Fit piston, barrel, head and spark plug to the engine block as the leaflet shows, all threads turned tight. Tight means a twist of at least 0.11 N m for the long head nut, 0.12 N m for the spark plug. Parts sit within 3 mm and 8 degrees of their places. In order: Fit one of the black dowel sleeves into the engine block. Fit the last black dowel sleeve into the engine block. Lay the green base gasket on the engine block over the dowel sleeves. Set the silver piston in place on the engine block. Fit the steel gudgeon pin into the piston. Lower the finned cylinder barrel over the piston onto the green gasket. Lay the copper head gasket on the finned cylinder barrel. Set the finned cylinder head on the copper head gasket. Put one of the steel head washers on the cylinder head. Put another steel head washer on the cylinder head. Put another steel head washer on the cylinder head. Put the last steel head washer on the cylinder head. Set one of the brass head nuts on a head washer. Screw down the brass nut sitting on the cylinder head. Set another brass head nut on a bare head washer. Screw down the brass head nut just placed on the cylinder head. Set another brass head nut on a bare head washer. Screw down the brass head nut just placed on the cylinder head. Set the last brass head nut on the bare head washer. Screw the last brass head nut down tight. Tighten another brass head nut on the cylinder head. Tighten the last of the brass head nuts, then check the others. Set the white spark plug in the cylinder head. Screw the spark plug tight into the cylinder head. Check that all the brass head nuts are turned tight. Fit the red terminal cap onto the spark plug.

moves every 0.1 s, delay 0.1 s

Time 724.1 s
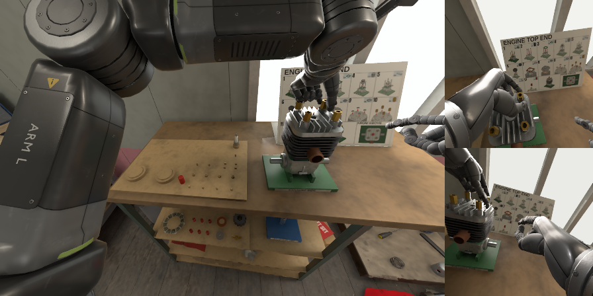C539 R591555306468582547530462587000t533578594i529610621m505540564r490538559l478537555e624519187 L564540339550587505509500400013t515473624i515433625m506456575r490460566l478461560e463500304 E525530

L497498501t500494500i500504500
hold
Lt500496500i500504500
Lt500496500i501504500
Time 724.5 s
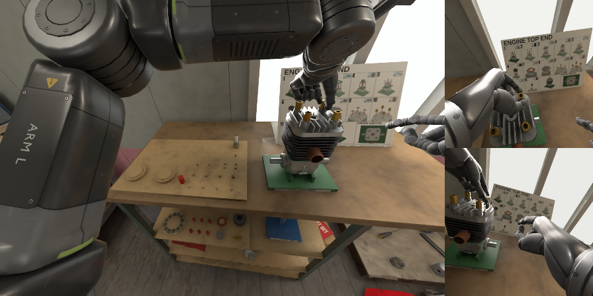C539 R591555306468582547530462587000t533578594i529610621m505540564r490538559l478537555e624519187 L563540339550587505509500400007t515469624i515436625m506456575r490460566l478461560e462500304 E525530

Lt500501500i501504500
L498499500i500504500
Li500504500
Li500503500
